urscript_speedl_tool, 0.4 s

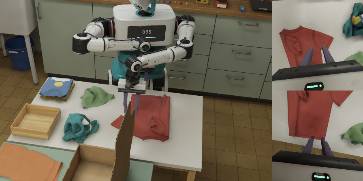R 63 1106 1541, 0 100 0, -100 0 9, 33. L 13 1107 1341, -2 100 -7, -100 -1 9, 41. Base. Camera 1184, 2 59 81, 100 -3 0

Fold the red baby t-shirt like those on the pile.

speedl(in_tool([0.011, 0.026, -0.031, 0.01, 0.00, 0.00]), a=5) # right
rq_move(189) # right
speedl(in_tool([-0.010, -0.001, -0.011, 0.01, 0.00, 0.00]), a=5) # left
rq_move(173) # left
set_base([0.000, 0.000, 0.000])
